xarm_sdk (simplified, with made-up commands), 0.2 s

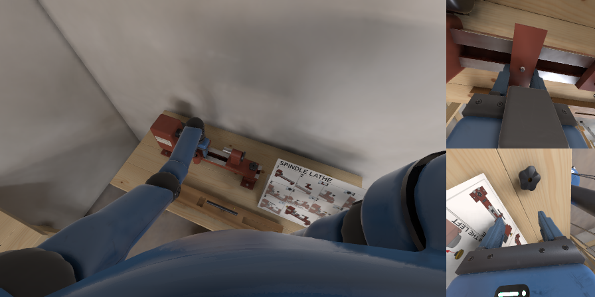R 97 -473 838, -3 19 -98, -72 68 15, 70. L 582 38 867, 0 0 -100, -51 -86 0, 44. Base. Camera 99 -9 1718, 50 -7 -87, -14 -99 0
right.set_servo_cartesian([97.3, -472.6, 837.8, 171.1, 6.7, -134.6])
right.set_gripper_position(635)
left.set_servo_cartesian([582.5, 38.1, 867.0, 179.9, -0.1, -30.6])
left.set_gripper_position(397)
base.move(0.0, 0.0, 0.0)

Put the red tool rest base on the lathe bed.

right.set_servo_cartesian([96.3, -472.8, 837.9, 171.1, 6.7, -134.6])
left.set_servo_cartesian([582.5, 37.0, 863.7, 180.0, -0.4, -30.6])
left.set_gripper_position(306)
base.move(0.1, 0.0, 0.0)
